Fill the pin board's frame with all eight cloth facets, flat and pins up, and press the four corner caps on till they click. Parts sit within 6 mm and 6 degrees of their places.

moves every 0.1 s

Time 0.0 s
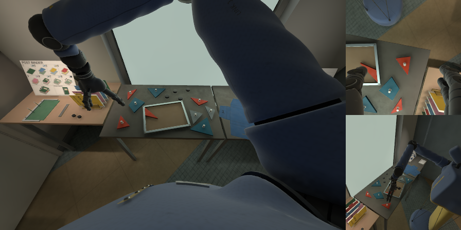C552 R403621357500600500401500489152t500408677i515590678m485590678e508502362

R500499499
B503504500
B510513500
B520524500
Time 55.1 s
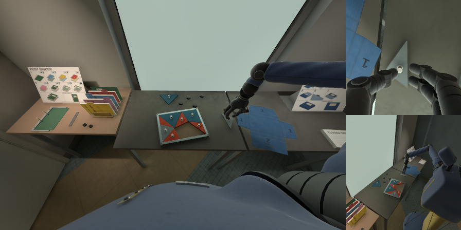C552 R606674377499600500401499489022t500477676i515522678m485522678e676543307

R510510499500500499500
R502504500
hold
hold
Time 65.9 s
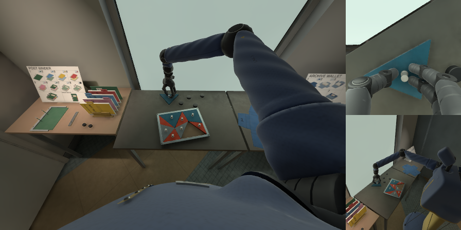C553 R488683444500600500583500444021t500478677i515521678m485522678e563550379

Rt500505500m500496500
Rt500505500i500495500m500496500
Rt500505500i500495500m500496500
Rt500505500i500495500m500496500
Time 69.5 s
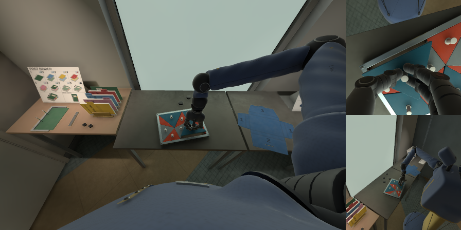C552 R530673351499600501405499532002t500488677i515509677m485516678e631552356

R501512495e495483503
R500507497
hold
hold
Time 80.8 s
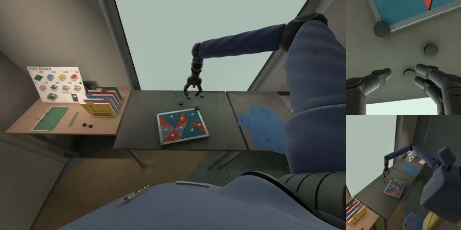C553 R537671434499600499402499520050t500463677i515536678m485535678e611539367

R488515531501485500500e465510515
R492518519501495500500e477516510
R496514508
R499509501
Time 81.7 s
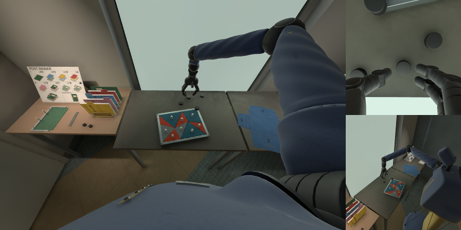C553 R534679444499600500400499506050t500463677i515536678m485535678e601543371

hold
hold
R500499498
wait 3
R499503499
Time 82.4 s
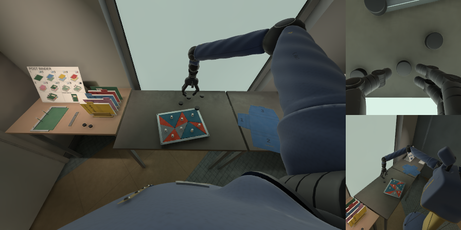C553 R534679443499600500400499507050t500463677i515536678m485535678e601544371

R500508499501500499500
R500513499
R500515500
R499513499
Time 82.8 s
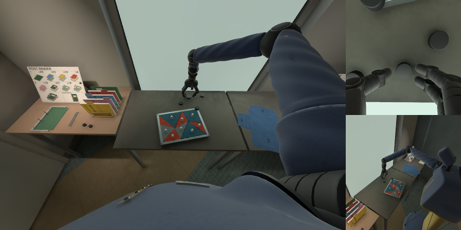C553 R534685444500600500400500507050t500463677i515536678m485535678e600547372

R499508499t500504500i500496500m500496500
R499503499t500505500i500495500m500495500
Rt500505500i500495500m500495500
Rt500505500i500495500m500495500
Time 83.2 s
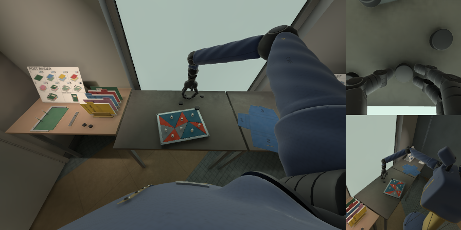C553 R534687444500600500400500507042t500468676i515532678m485531678e600549372

Rt500505500i500495500m500495500
Rt500505500i500495500m500495500
Rt500501500i500495500m500495500
Rt500501500i500499500m500499500
Rt500504499i500498499m500497499
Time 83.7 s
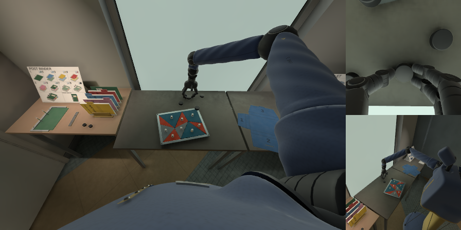C553 R534687444500600501400500507035t500471677i515528678m485528678e600549372

Rt500508498i500496499m500495499
R500498498t500509497i500495498m500494498
R500491498i500494498
R499482499m500493498
R497472498i500494499e498484500
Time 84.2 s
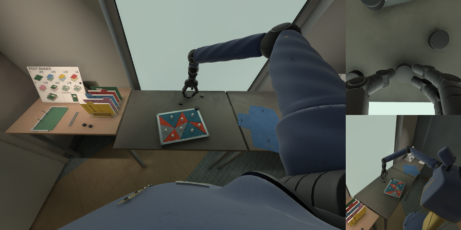C553 R534683443500600501400500507033t500472676i515528678m485527678e601547371

R493468493499499500500t500508498
R480469485500496500500
R468477475500492500500
R457486468500487500500
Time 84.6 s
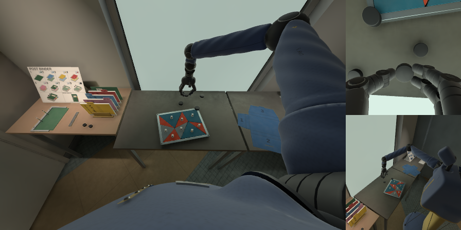C553 R525672436500600501400500498033t500472676i515528678m485527678e601539371

R450494462499484500500e479494506
R447498459499482500500e472495508
R448498460500480500500e471497508
R448498460500479500500e469497508
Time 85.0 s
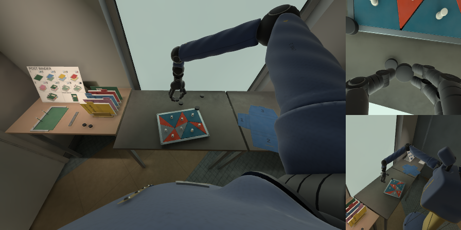C553 R506671422500600501403500475033t500472676i515528678m485527678e591535374

R448500459499479500500e467499508
R448499460499480500500e466498507
R447499460500481500500e462501507
R449500460500484500500e462502506
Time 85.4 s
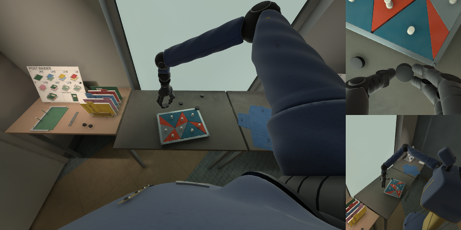C553 R484671405500600501415500447033t500472676i515528678m485527678e576534377

R452501463499487501500e463503505
R461507469499491501500
R472513478
R485515488500499500500
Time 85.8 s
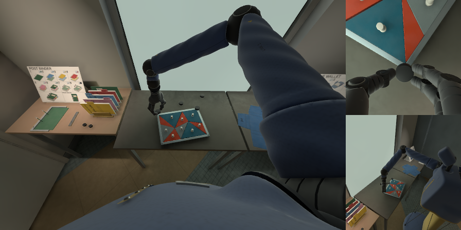C552 R468675392500600500423500436033t500472676i515528678m485527678e563536379

R495511496
R499506499
hold
hold
hold
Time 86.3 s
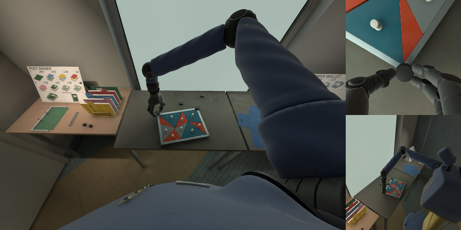C553 R466678391500600500423500436033t500472676i515528678m485527678e561539379

R500500499t500511497i500491498m500491498
R500501499500499500500
R500503499
R499503499t500512496i500491497
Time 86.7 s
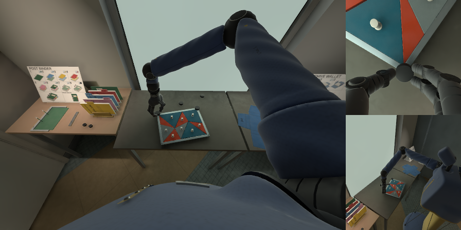C553 R467680391500600500424500435032t500472676i515527678m485527678e561540379

R499503499
R499503499
R500504499
R500504499
